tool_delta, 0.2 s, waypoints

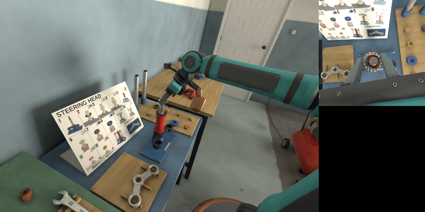R 57 367 661, -46 87 16, 32 0 95, 44. Camera 642, 6 52 85, 99 -11 0

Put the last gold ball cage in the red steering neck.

R490501517501500499490
